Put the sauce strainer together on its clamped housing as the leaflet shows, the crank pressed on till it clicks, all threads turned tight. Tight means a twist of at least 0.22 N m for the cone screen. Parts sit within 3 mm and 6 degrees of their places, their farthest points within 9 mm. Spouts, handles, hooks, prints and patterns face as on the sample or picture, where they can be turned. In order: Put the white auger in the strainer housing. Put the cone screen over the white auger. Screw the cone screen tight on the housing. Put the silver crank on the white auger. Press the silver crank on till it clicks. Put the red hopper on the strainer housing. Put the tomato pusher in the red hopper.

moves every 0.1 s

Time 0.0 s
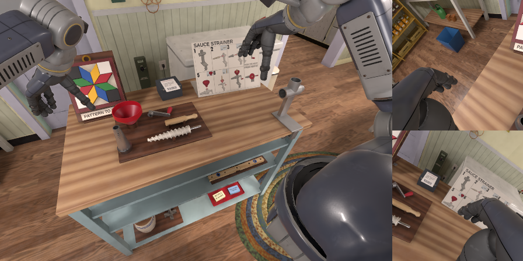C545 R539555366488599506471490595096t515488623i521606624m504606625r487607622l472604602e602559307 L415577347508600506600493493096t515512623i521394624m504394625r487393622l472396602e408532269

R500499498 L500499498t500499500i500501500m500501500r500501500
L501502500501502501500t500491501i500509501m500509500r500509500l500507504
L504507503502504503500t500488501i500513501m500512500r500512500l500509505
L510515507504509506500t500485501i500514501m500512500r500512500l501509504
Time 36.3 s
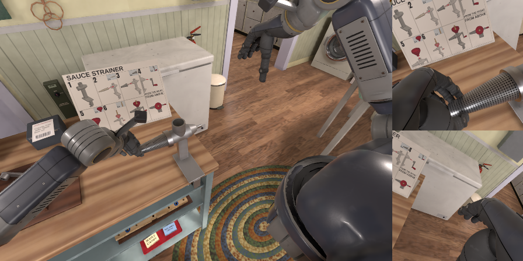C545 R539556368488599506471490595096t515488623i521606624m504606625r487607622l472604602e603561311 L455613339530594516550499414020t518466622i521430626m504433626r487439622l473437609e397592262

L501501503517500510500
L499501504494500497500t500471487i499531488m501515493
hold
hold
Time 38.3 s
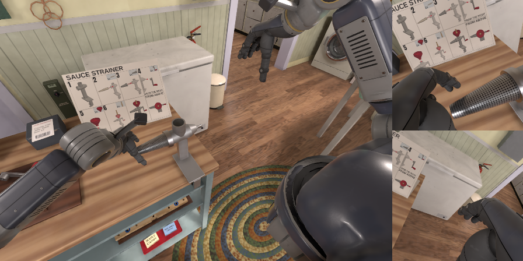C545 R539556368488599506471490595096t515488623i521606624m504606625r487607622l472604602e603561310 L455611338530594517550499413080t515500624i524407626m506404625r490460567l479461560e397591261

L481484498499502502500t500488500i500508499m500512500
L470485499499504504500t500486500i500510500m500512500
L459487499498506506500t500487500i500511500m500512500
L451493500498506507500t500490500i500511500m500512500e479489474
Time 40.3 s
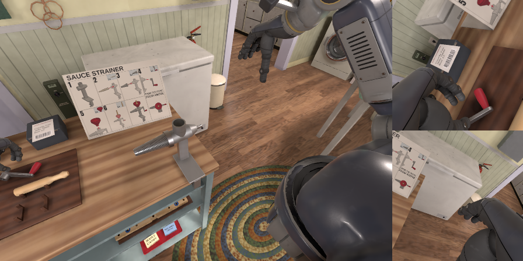C545 R539556368488599506471490595096t515488623i521606624m504606625r487607622l472604602e603562310 L345627336482598500501500400026t515474625i523433625m506432625r490460566l478461560e382584241

L489515502500503503500
L496508501
hold
hold
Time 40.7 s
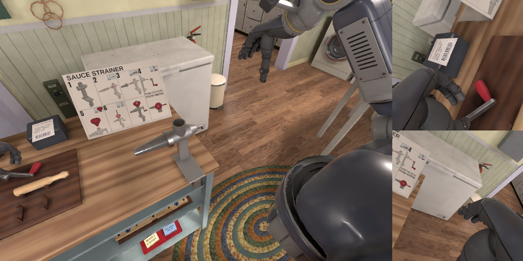C545 R540556368488599506471490595096t515488623i521606624m504606625r487607622l472604602e603562310 L342631337479598501498500400026t515474625i523433625m506432625r490460566l478461560e383585243

L500506502
L500512503t500496500i500503500m500504500
L499518503t501491498i500503499m500504499r500500499l501500499
L498522502499500501500t500497500i500503500m500503500r499500500
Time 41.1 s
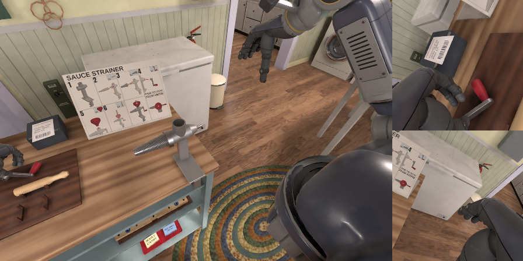C545 R539556368488599506471490595096t515488623i521606624m504606625r487607622l472604602e603562310 L342634337479598500498500400022t515472625i523435625m506435625r490460566l478461560e384587244

L499523502t501492498i500503499m500503499r500500499
L499520502500500500500t501485495i499507498m500507497r500500497l500500498
L499514501t500499500i500501500m500501500r500500501l500500501
L500509501t499508502i501500501m500501501l500500501
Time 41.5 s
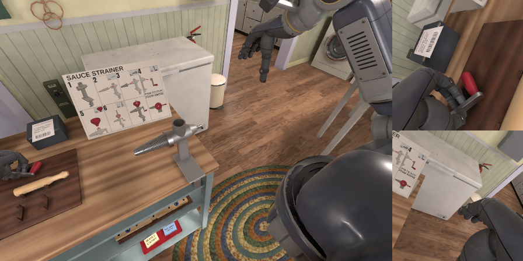C545 R539556368488599506471490595096t515488623i521606624m504606625r487607622l472604602e603562310 L341643337479598500498499400005t516460621i523440624m506440623r490460564l479461558e386590245

L500507501t500501501i500499501m500500501r500500501
Lt502480492i499509497m500510496r500499498l500499498
Lt505464482i497517493m499517491r500500497l501500497
Lt499506502i500498501m500498501r500500501l500500501
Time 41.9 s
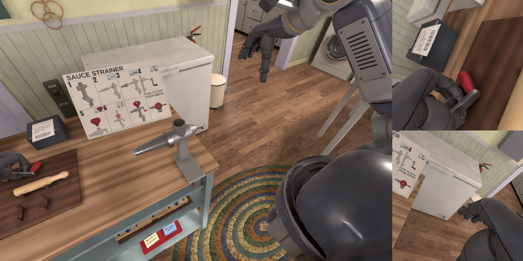C545 R539556368488599506471490595096t515488623i521606624m504606625r487607622l472604602e603562310 L341645337479598500498500400002t516459622i523441624m506442624r490459565l479461558e386590245

L500501501t500492497i499506498m499505498r500500501l500500501
Lt503477489i498514495m499513494r500499498l500499498
Lt505466480i497518492m499518491r500500497
Lr500500497
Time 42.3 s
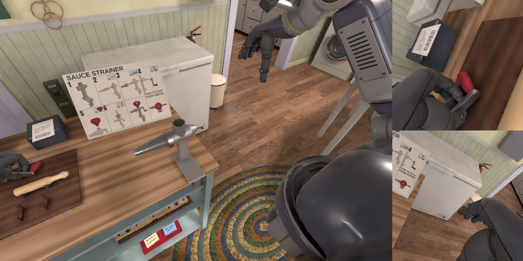C545 R539556368488599506471490595096t515488623i521606624m504606625r487607622l472604602e603562310 L341645337479598500498500400001t516459622i522442624m506443624r490459563l479460556e386590246

R500504503499500501500t500508501i500492501m500492500r500492500l500494503 L501499501t505467481i498519492m499517491r500500497l501499498
R500509506498499504500t500507502i500494502m500499500r500494500l500496502 L501497501t504467481l501499498
R499518510496498509500t500520504i500489503m500493501r500493500l500495503 L504491499r500500497l500499498
R498528515493498514500t500505500i500496500m500495500r500496500l500499501 L510484496l500500498
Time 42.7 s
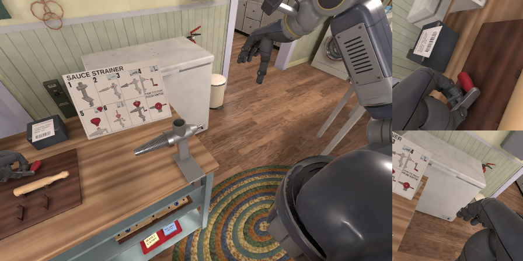C545 R539560369481598503470491595088t515498626i521598626m504602626r488600622l472600605e603567310 L342643337479598500498500400000t517458622i523442625m509444624r490459560l479459554e386590244

R497536520491497519500t500500499i500499499m500496500r500495500l500496502 L519479490i497519491m496517490r500499497l500500498
R495544523490496523500m500496499l500497501e490548497 L530476483
R493549524488496525500t500498499i500499499e486549495 L538475479500500500500
R492551524488496525500t500515501i500493501m500496500l500501500e481548496 L544475478500501501500r499499499l500499499
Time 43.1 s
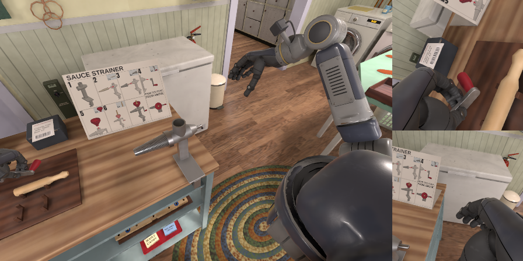C545 R536575377454588489468495594083t515498625i521597626m504596625r488595622l472594607e598587310 L351633331478598500498500400000t517458622i523442625m507443624r490458557l479459552e382592231

R490552524488496526500t500501500i500498500m500499500e477545497 L549477479501502503500
R488553524488496526500e474540498 L553479481502503505500
R486551521488497525500e473534499 L555481483504505508500
R483548517488497524500e472528501 L557484485507508512500
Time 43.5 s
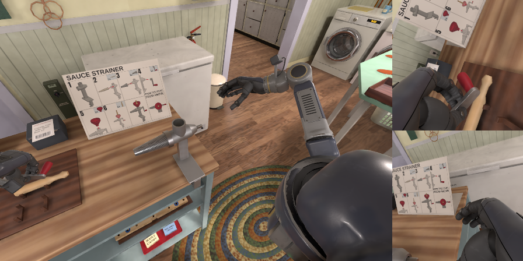C545 R528599386423555468462499592079t515500625i521594626m504594625r488595622l472596607e586605310 L376621320470595506493504400000t517458622i523442625m507443624r490458556l478458551e382595219

R481542512489497522500e474523501 L559488487509510516500
R480534508491497519500e478518501 L561490490510512520500
R483525504494498514500 L562493493510513521500t502468481r500499499
R489515502496499508500 L561496496511513521500
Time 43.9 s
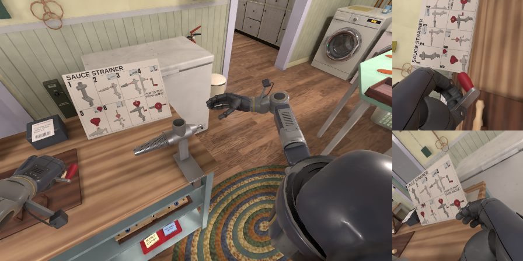C545 R519613389412525459457500590080t515500625i521594626m504594625r488595622l472596607e576612312 L402616315447580527473515405000t517458622i523442625m507443624r490458556l478458551e386603214

R494508501497500504500 L561498499512513521500e515520502
R498504501499500502500 L561499502512513522500e515519508
L561502505512513522500e517519513
L560504508512513522500e516516517
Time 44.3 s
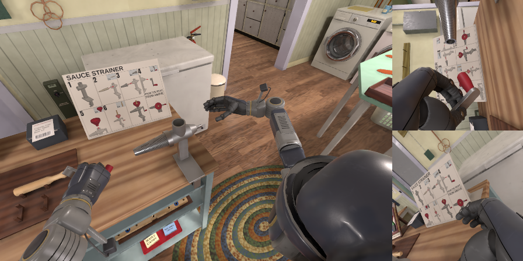C545 R517614389412520458457500590080t515500625i521594626m504594625r488595622l472596607e574614312 L428615316433552552449518416000t517458622i523442625m507443624r490457556l478458551e394613219

L558506510512513522500e515513521
L557508512512513522500e515511524
L556510515512512521500e517509526
L555511517511512520500
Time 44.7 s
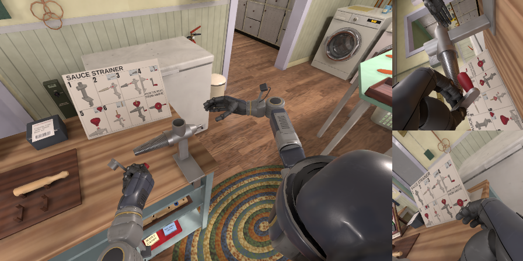C545 R517614389412521458457500590080t515500625i521594626m504594625r488595622l472596607e574613312 L454617321433518572429512431000t517458622i523442625m507443624r490457556l478458551e403619231

L554512519510511519500
L553513522509510516500
L552513525507508512500
L551513527505506509500e535506529
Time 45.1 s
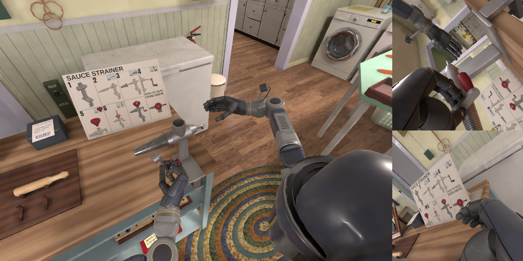C545 R517614389412521458457500590080t515500625i521594626m504594625r488595622l472596607e574614312 L475621329442494581419503442000t517458622i523442625m507443624r490457556l478458551e416624243

L550514530503504505500e538501533
L549513533t502469482m498518489e541495536
L546513536e543490537
L543512539500500500500e544485535
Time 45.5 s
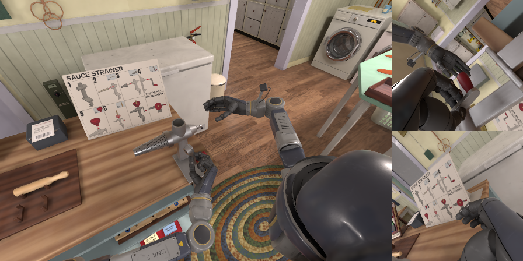C545 R517614389412521458457500590080t515500625i521594626m504594625r488595622l472596607e574614312 L500627343446487583416499445000t516458622i522442625m506444624r490457556l478458551e435622259

L538510542e543481531
L532507546
L522502547
L510497544
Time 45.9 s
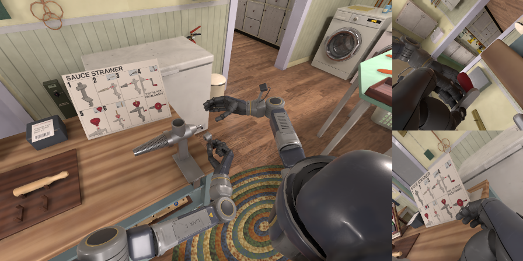C545 R517614389412521458457500590080t515500625i521594626m504594625r488595622l472596607e574614311 L515630361446486583416499445000t516458622i522442625m505444624r490457556l478458551e455613271

L501495536
L496494525
L496496515
L497499508
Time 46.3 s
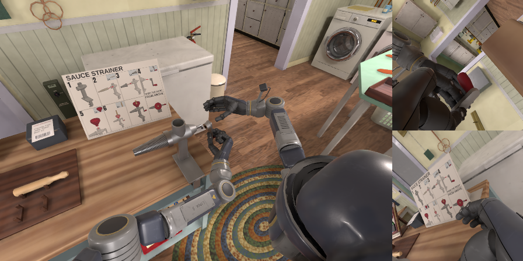C545 R517614389412521458457500590080t515500625i521594626m504594625r488595622l472596607e574614311 L515627371446487583416499445000t516458622i522442625m505444624r490457556l478458551e460608275

L499500504t501469482
hold
hold
hold
hold
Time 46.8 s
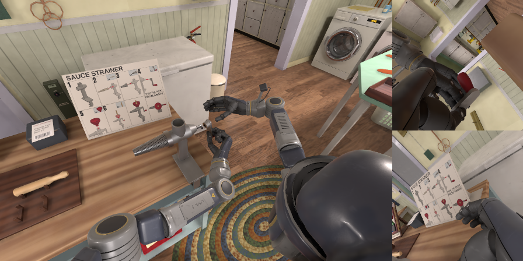C545 R517614389412521458457500590080t515500625i521594626m504594625r488595622l472596607e574614311 L515627372446487583416499445000t516458622i522442625m505443624r490457556l478458551e459607275

R500503503 L501502502
R501504504 L501503502
hold
hold
hold
